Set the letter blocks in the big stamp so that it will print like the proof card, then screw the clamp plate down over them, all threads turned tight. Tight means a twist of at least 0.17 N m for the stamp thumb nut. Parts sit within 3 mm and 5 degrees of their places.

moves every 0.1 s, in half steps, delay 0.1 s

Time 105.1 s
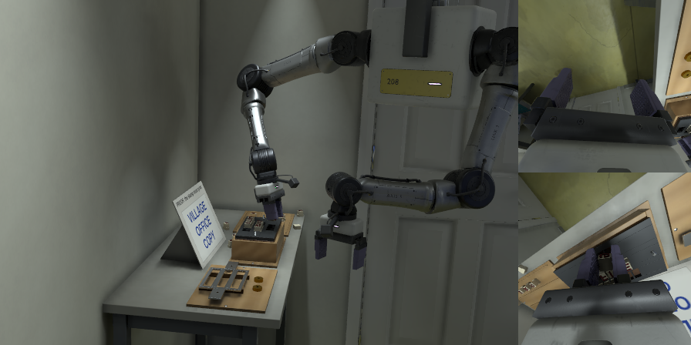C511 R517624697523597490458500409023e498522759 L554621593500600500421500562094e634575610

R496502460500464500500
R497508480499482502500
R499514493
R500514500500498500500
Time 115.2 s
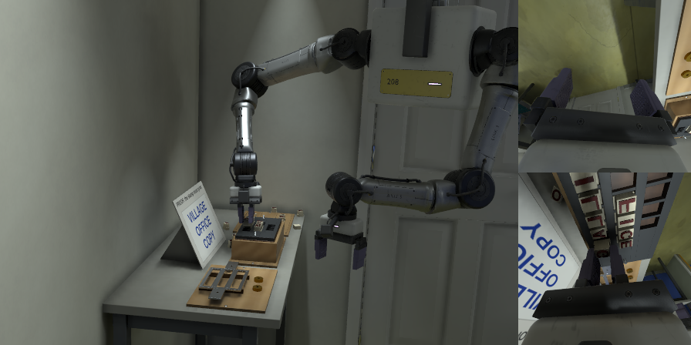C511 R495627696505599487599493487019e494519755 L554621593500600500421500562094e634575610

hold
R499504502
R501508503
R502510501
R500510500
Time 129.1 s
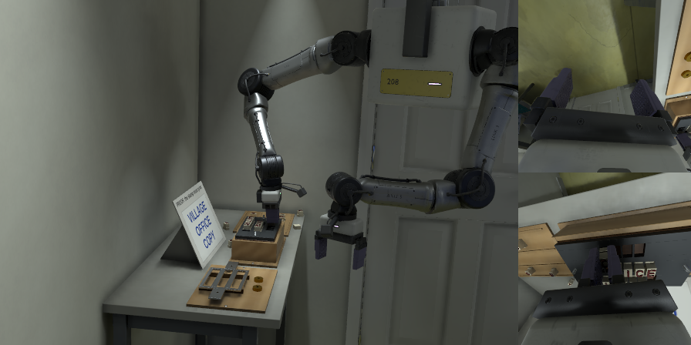C511 R516630712509599511486512402013e499523760 L554621593500600500421500562094e634575610

R498506499493498505500
R500508500488498510500
R500508500487500511500
R500508500488500510500
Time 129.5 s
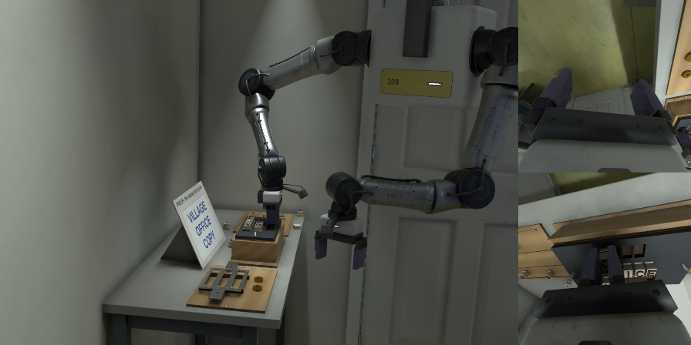C511 R516631712504600505487505401013e500523761 L554621593500600500421500562094e634575610

R500506500492500507500
R500504500
R500502500499500502510
R500502500500500500507
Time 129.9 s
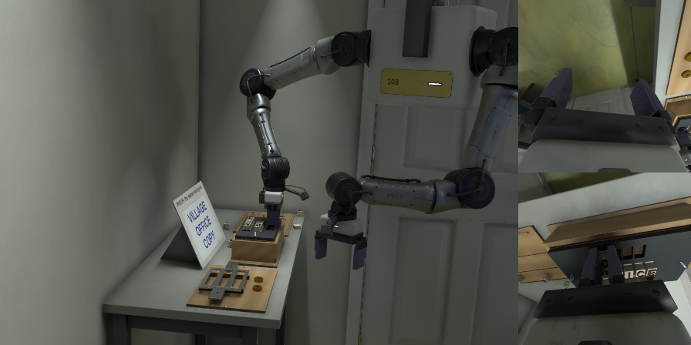C511 R516632712500600500487500401013e500523762 L554621593500600500421500562094e634575610

hold
hold
hold
hold
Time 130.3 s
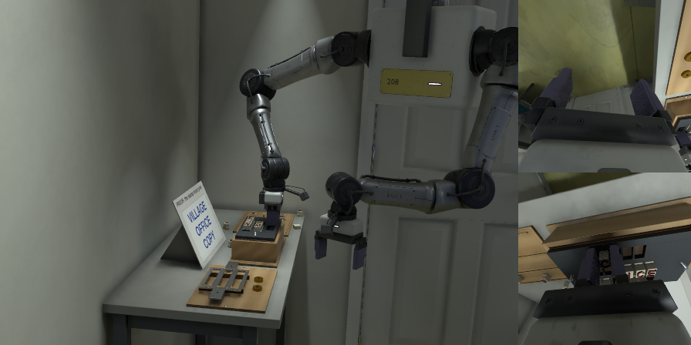C511 R516633712500600500487500401020e501524762 L554621593500600500421500562094e634575610

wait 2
R500490500
R500480500
R497468501500502500500
R497464501500506500516
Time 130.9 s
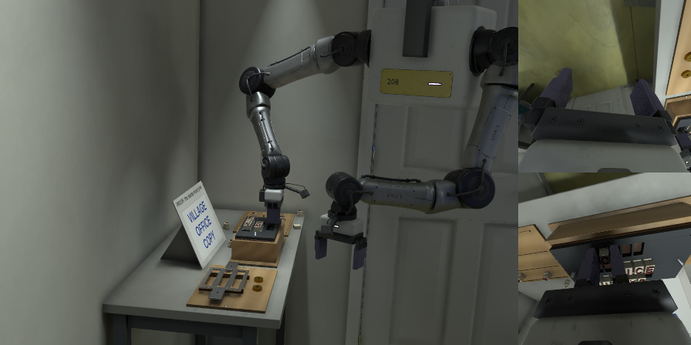C511 R517630712500600500486500401020e500522762 L554621593500600500421500562094e634575610

R493472501499518502500
R487484503501532503500
R481494502501550503500
R476498503503564504500
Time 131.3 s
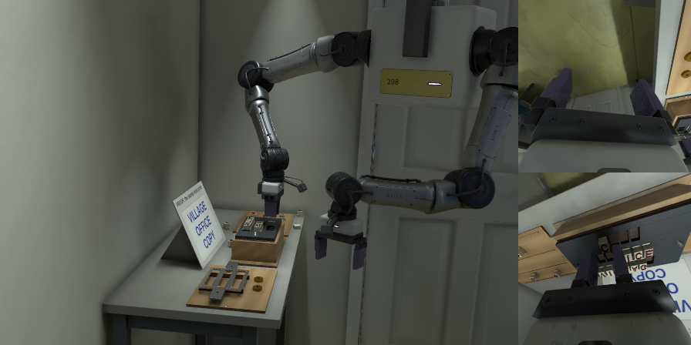C511 R515625713499600500470500405030e499517763 L554621593500600500421500562094e634575610

R470500505504574506500
R470500505504576505500
R471500503504578505500
R471500503504578505500
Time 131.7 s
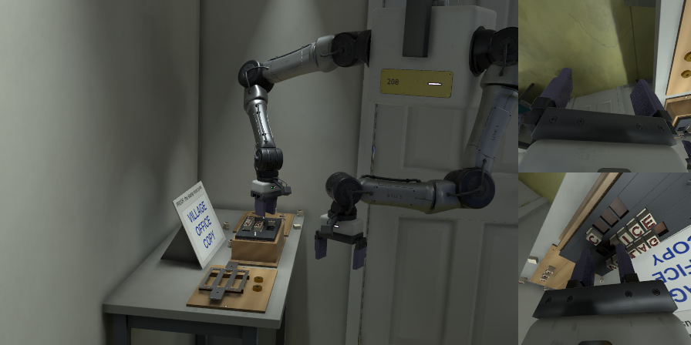C511 R509625713496600504426500433036e499517764 L554621593500600500421500562094e634575610

R471500503505578503500
R470500505506578501500
R470500505506578501500
R473500504506578501500
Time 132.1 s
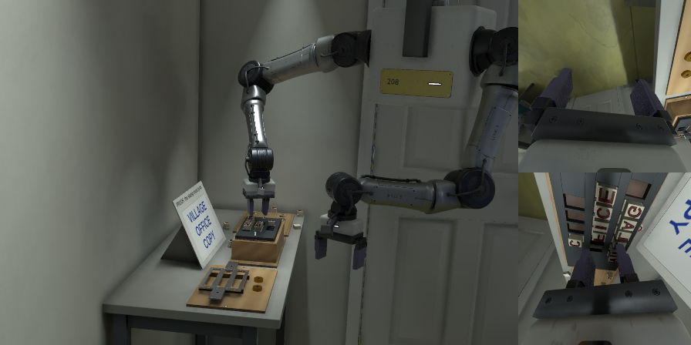C511 R503625714499599510401500483036e499517763 L554621593500600500421500562094e634575610

R474500502507578499500
R474500502507578499500
R473500504505578498500
R473500504506578496500
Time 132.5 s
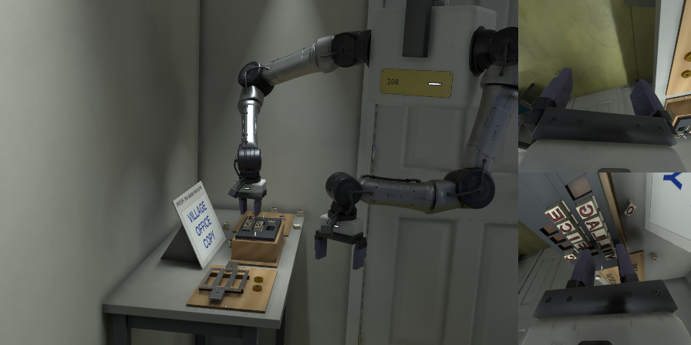C511 R497625714506599514408500539036e499518763 L554621593500600500421500562094e634575610

R473500504505578496500e496498495
R475500501505578496500e494496495
R472500501505578496500e496496498
R472500501503578495500
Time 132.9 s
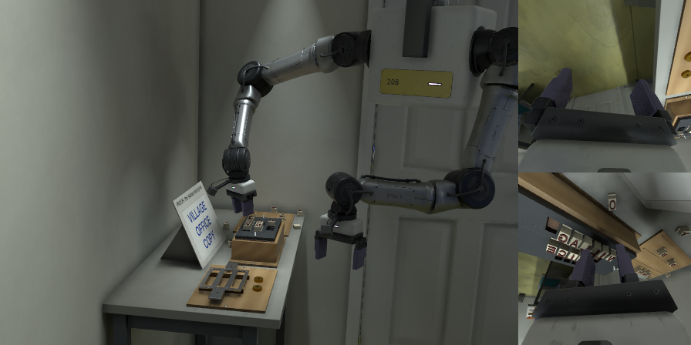C511 R492625715516598511443500582036e498518762 L554621593500600500421500562094e634576610

R473500500501576494500
R475500501501576494500
R476506499501568494500
R478516500500558496500
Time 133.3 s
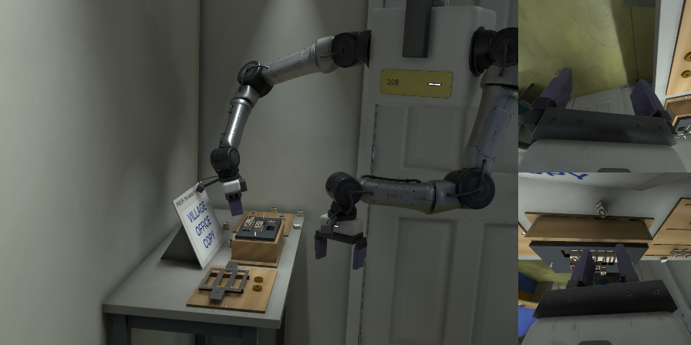C511 R486625715524597501495500600036e498518762 L554621593500600500421500562094e634576610

R485534499499540497500
R493552501501524498500
R498562499500510500500
R501562498
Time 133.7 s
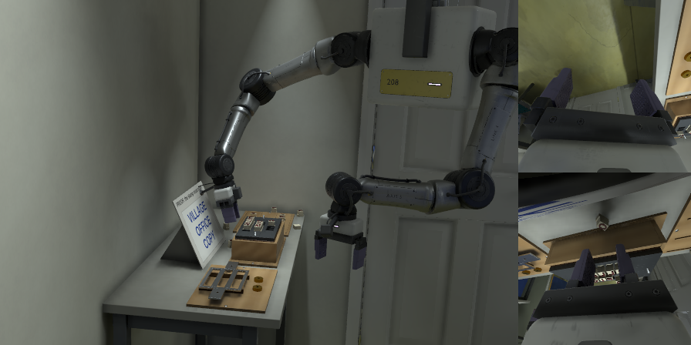C511 R483633715526596495521500598036e500524762 L554621593500600500421500562094e634576610

R500548500
R500530500
R499514502
hold
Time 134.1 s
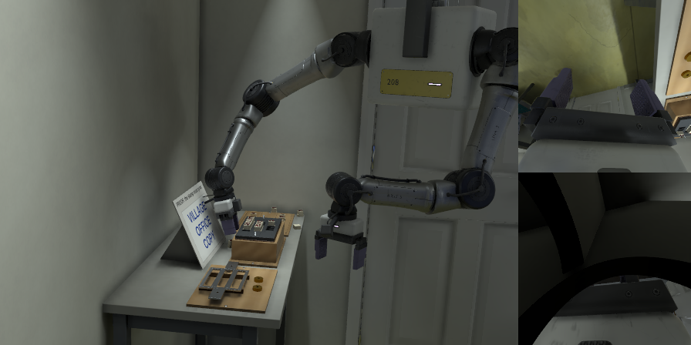C511 R483642715525597494521500598036e504534759 L554621593500600500421500562094e634576610

hold
hold
R498502499503500508500
R497504501503500515500
R497508501503498517500
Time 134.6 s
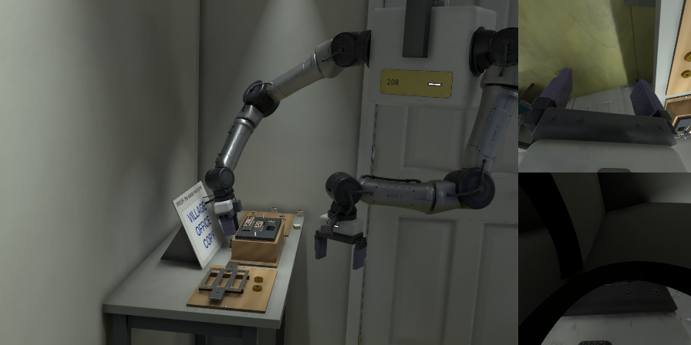C511 R483642715523597495521500598036e504534759 L554621593500600500421500562094e634576610

R499512502504498513500
R500522500503500508500
R500532500
R500532500
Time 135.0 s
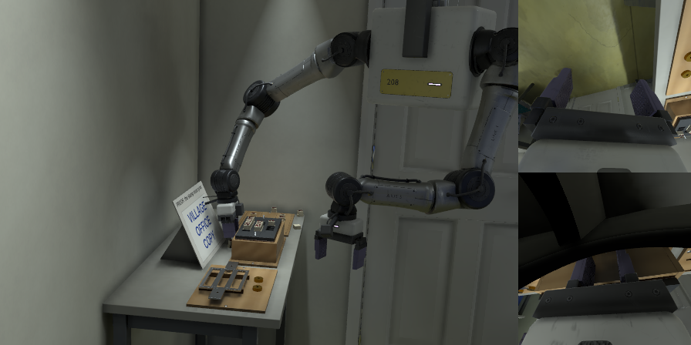C511 R483645715514599497521500598036e504535759 L554621593500600500421500562094e634576610

R500524500
R500516500
R499510502
R500504500
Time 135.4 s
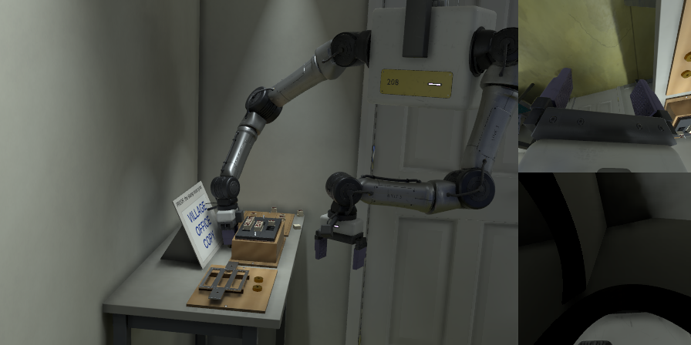C511 R483650715514599497521500598036e506540757 L554621593500600500421500562094e634576610

hold
R500500500500500500464
hold
hold
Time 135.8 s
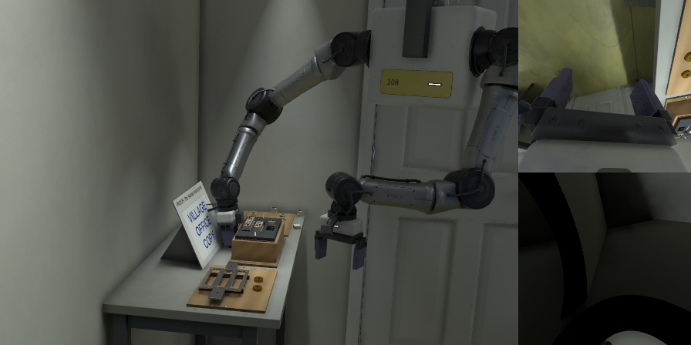C511 R483651715514599497521500598036e506540756 L554621593500600500421500562094e634576610

hold
hold
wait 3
R500492500
R500480500
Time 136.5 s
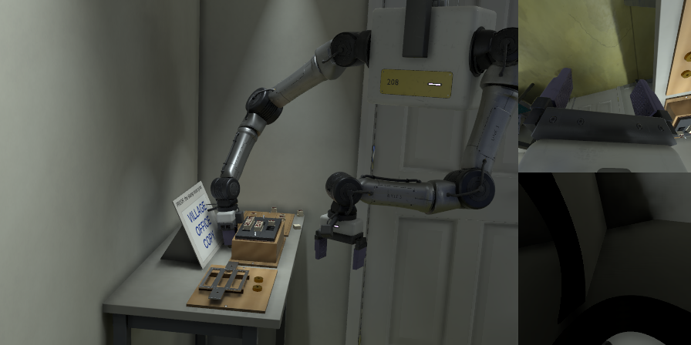C511 R483651715514599497521500598023e506540756 L554621593500600500421500562094e634576610

R500458500
R500440500
R497424501
R501414498
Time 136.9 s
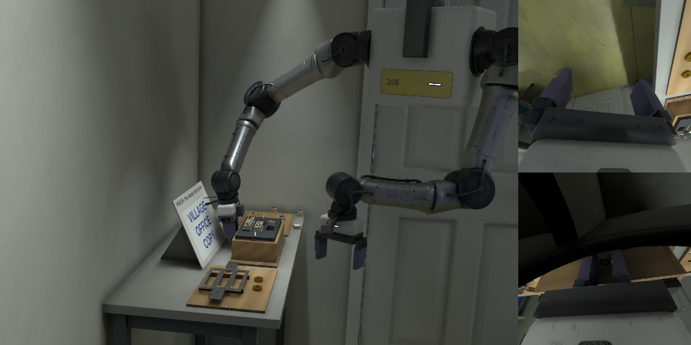C511 R483643715513599497521500598023e504533760 L554621593500600500421500562094e634576610

R510410485500502500500
R524418472500504500500
R543434448499508497500
R561452430499512497500
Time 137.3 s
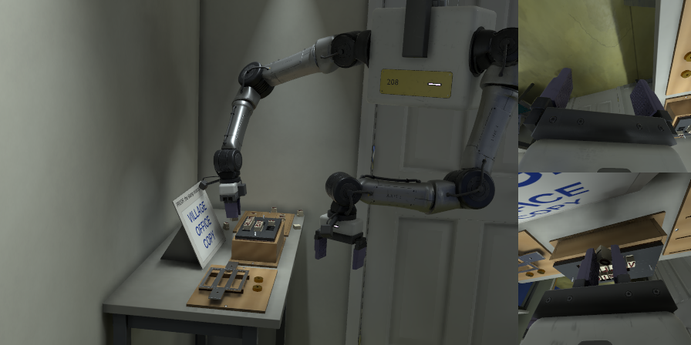C511 R485625712513599497522500598023e499517763 L554621593500600500421500562094e634576610

R574472412500514500500
R581488404500516500500
R576498404498516499500
R568504416498514499500
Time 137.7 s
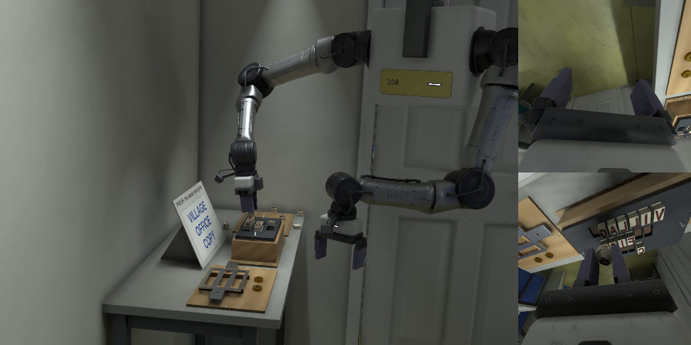C511 R499618696513599496531500595023e499522762 L554621593500600500421500562094e634576610

R551514436500510500500
R535524457500506500500
R519528481
R505524494
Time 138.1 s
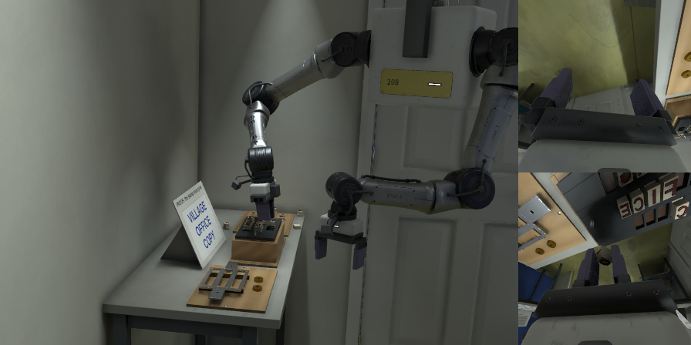C511 R511621682513599495539500592023e504536757 L554621593500600500421500562094e634576610

R499516502
R498510499
hold
hold
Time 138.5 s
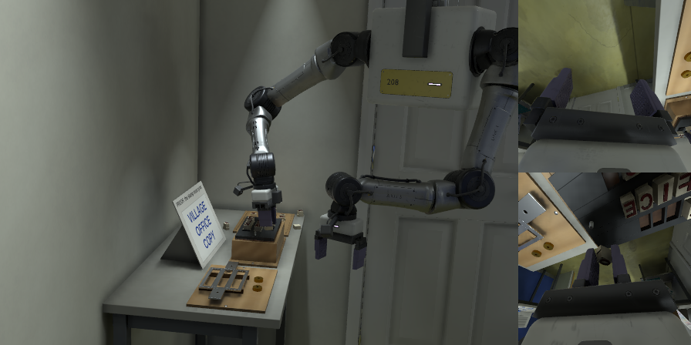C511 R512625682513599494539500592023e505539756 L554621593500600500421500562094e634576610

hold
R499500502
R499504502
R501510503
R502512501
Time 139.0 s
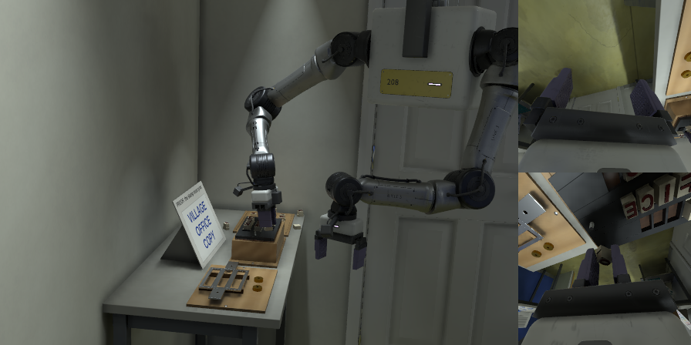C511 R512625682513599494539500592023e505539756 L554621593500600500421500562094e634576610

R500512500
R500512500
R500512500e498502495
R500510500
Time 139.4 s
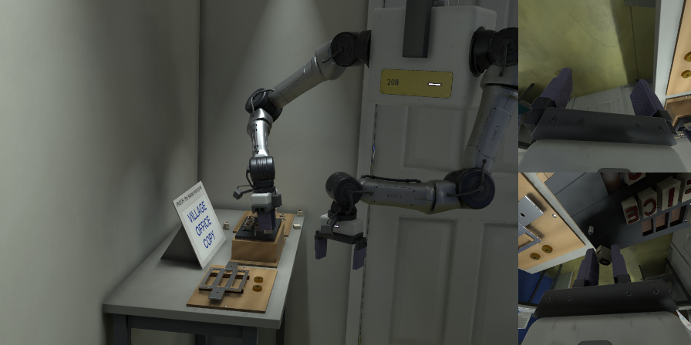C511 R512628682513599494539500592023e506541755 L554621593500600500421500562094e634576610

R500508500
R503506499
R502506501500500500510
R500504500500500500507
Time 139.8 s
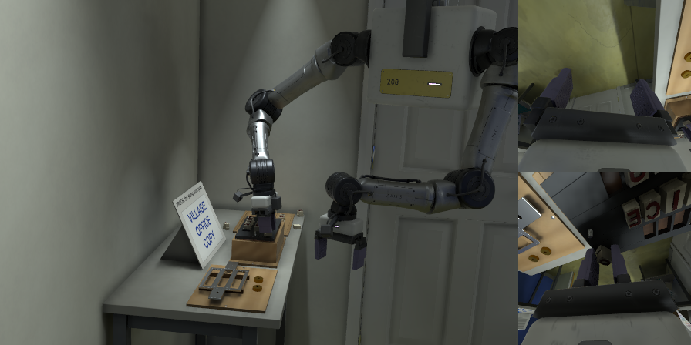C511 R512629682513599494539500592023e506541755 L554621593500600500421500562094e634576610

hold
hold
hold
hold
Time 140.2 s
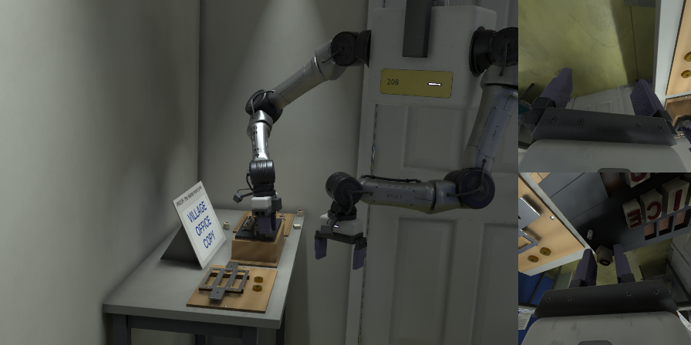C511 R512630682513599494539500592030e506542754 L554621593500600500421500562094e634576610

R500492500
R500480500
R500464500
R500450500500502500503
R498446499502506501500
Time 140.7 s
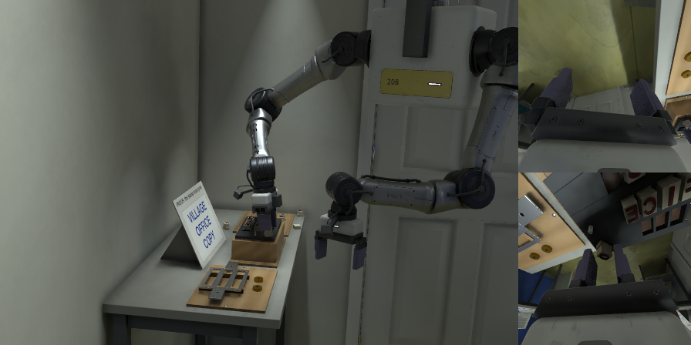C511 R512626682513599494539500592030e505539755 L554621593500600500421500562094e634576610

R499452497502514501500
R502466496503530504500
R503482495504544506500
R504494493507558508500
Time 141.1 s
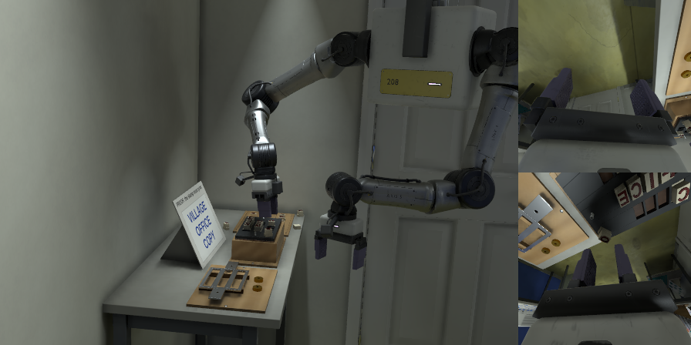C511 R512616681511599494549500587033e503534757 L554621593500600500421500562094e634576610

R505500491509566509500
R505502491509566509500
R504504493508558506500
R503514495507542504500
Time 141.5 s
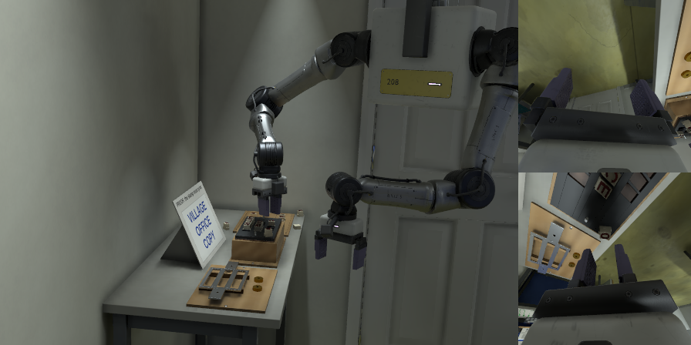C511 R513616680503600497582500558033e507540758 L554621593500600500421500562094e634576610

R502526496505528503500
R501528498502514501500e527532496
R500522500e525526499
R502512501
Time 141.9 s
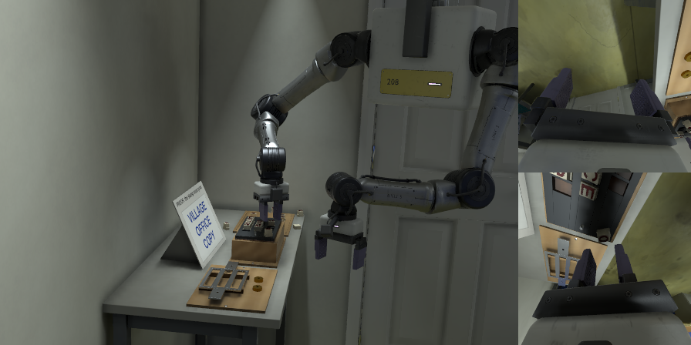C511 R513620679500600500593500538033e512546756 L554621593500600500421500562094e634576610

R500504500
hold
hold
R500508500
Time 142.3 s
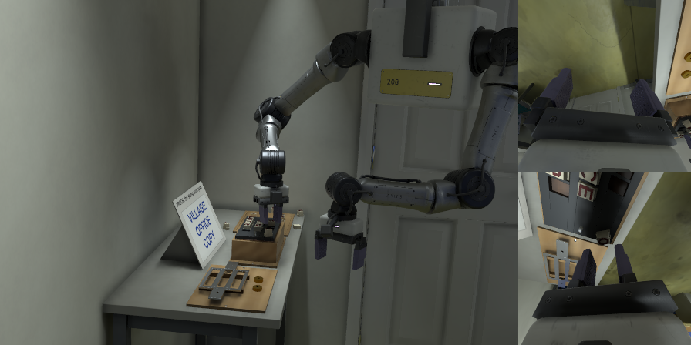C511 R513621679500600500593500538033e514548756 L554621593500600500421500562094e634576610

R500518500
R500526500
R502530501
R501528498
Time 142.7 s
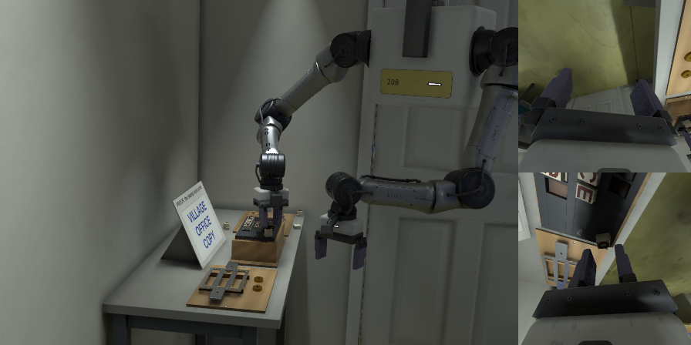C511 R513624679500600500592500538033e515550756 L554621593500600500421500562094e634576610

R500524500
R500516500
R500510500
hold
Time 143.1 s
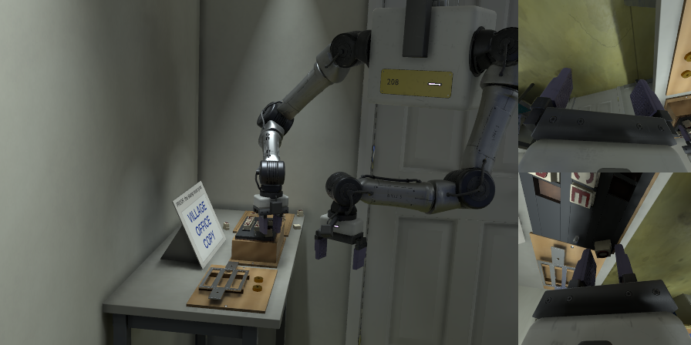C511 R513630679500600500592500538033e517552755 L554621593500600500421500562094e634576610

hold
R500500500500500500467
hold
hold
hold
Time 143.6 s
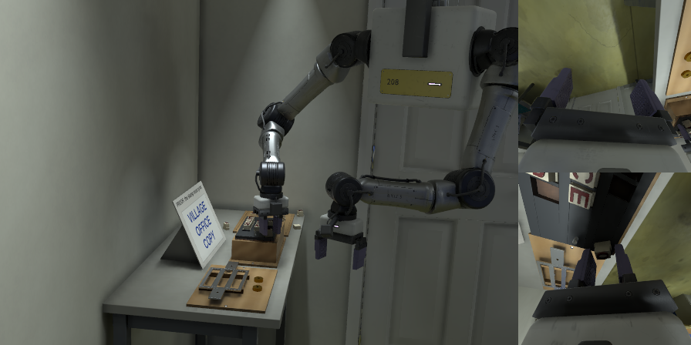C511 R513630679500600500592500538033e517553755 L554621593500600500421500562094e634576610

hold
hold
hold
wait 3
R500490500
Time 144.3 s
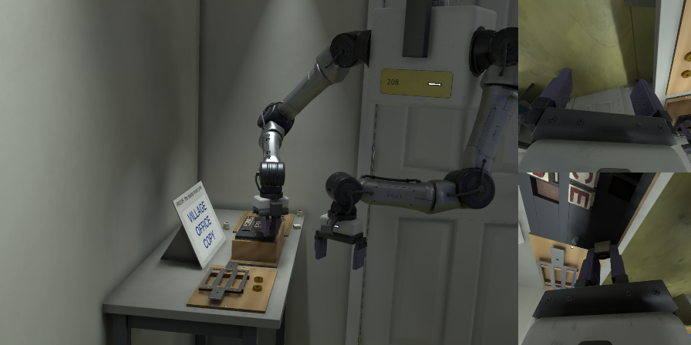C511 R513630679500600500592500538019e517553755 L554621593500600500421500562094e634576610

R499480502
R500474509500506500500e503490515
R501474521499512497500e519494528
R506484546496526495500e543492551
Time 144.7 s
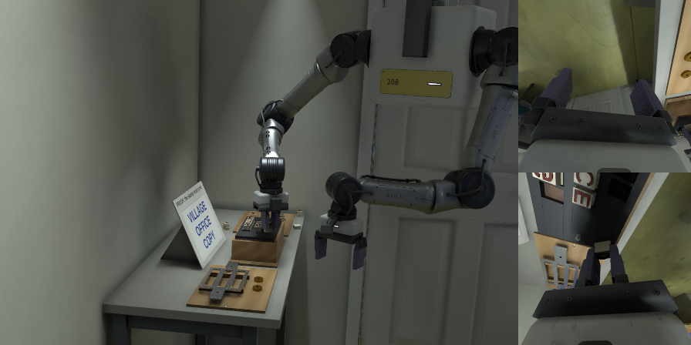C511 R513626680500600500593500536019e516551756 L554621593500600500421500562094e634575610

R506494571490540493500e566488572
R507500591488552492500e596488585
R507500596488554492500e619492579
R506502580489544495500e613500556
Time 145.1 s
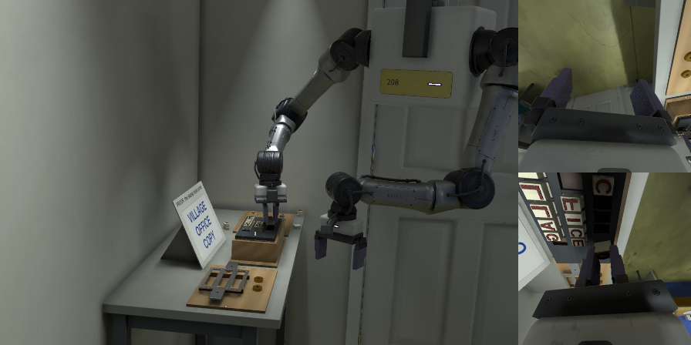C511 R514624695505600492600496506019e529549770 L554621593500600500421500562094e634576610

R503504555493530496500e590508530
R500510527498516499500e557516507
R498514508500506500500e535520493
R499514497e523520490
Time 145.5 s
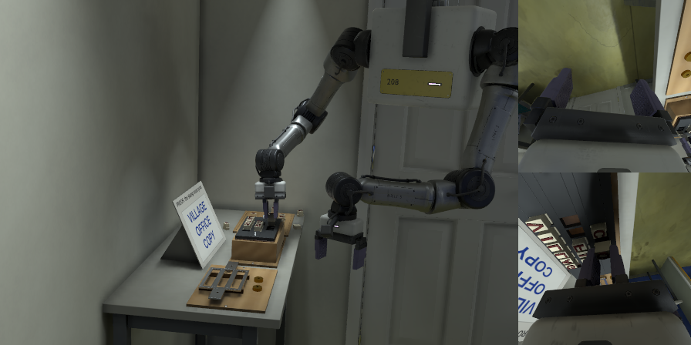C511 R514626706505599487599493487019e548550779 L554621593500600500421500562094e634576610

R499510497e518518491
R500504500e512510495
hold
hold
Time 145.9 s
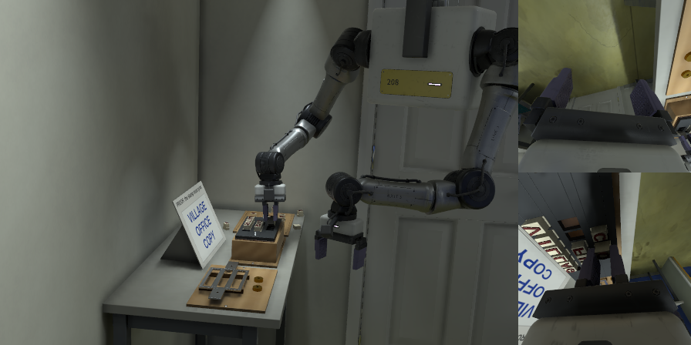C511 R514627705505599487599493487019e552553777 L554621593500600500421500562094e634576610

hold
R500502500
R500506500e513510493
R501510498e522516489
R503512499e523518487
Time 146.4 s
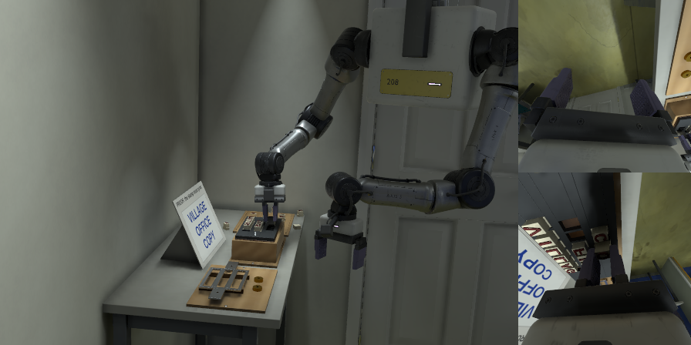C511 R514628705505599487599493488019e553554776 L554621593500600500421500562094e634576610

R500508500e515512492
R497506501
hold
R496502503
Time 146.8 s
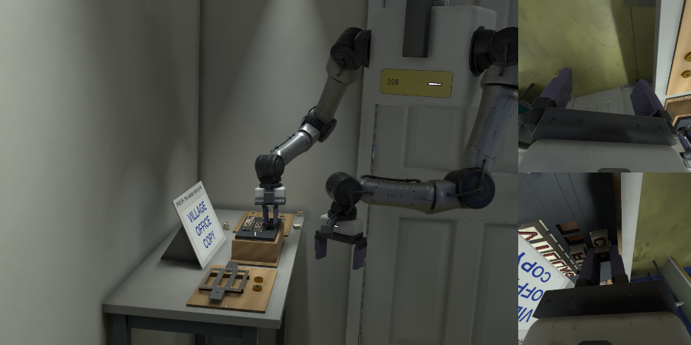C511 R514630705505599487599493487019e556557774 L554621593500600500421500562094e634575610

R497502505502500501500
R498504504504500502500
R500506500507500504500
R500510500512500506500e509520482
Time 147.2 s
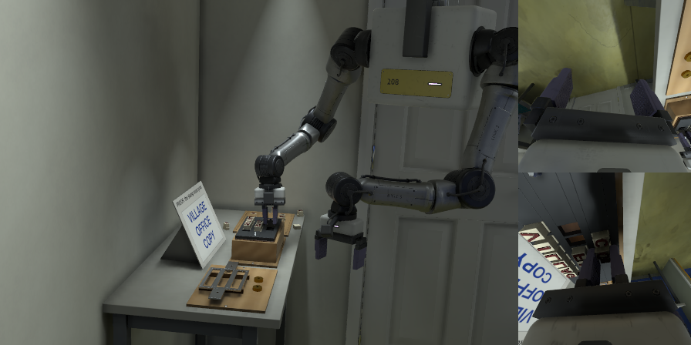C511 R514630706505599488599494487019e556557774 L554621593500600500421500562094e634575610

R499510497515500506500e516526477
R499508497515500506500e517526475
R499506497511500505500e516520477
R498506499505500503500e517516484
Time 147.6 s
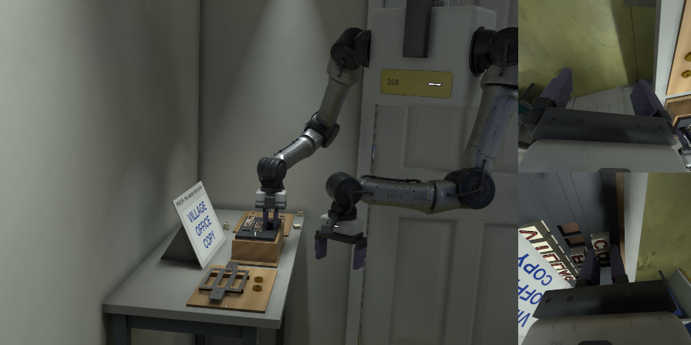C511 R514632705501600498599499487019e559561770 L554621593500600500421500562094e634576610

R500504500502500501510e514510489
R500502500500500500507
hold
hold
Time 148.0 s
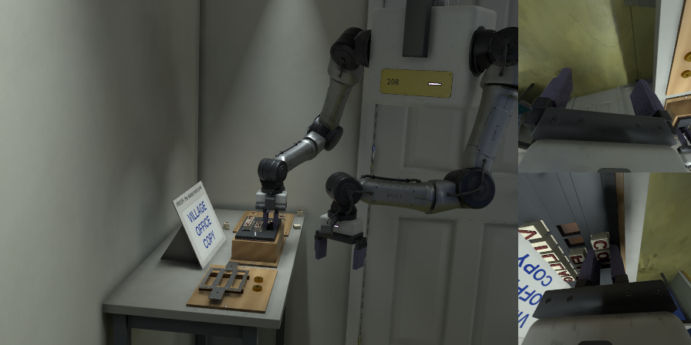C511 R514633705500600500599500487019e561563768 L554621593500600500421500562094e634575610

hold
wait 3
R500490500
R500478500
R499466502e513500502
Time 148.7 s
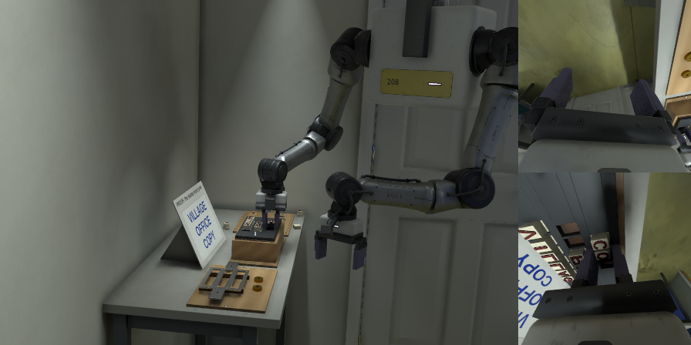C511 R514632705500600499599500487026e561563768 L554621593500600500421500562094e634575610

R500462504500498500506e524504497
R508472515500488500500e520494510
R516488531500474500500e505472534
R526498558502456501500e496442561
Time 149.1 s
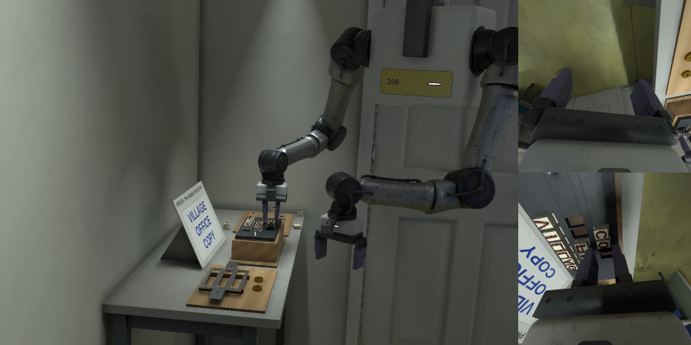C511 R515625706500600499600500490029e565562769 L554621593500600500421500562094e634575610

R535500581500438500500
R543500596500424500500
R546500602500418500500
R549500606500418500500e476378573
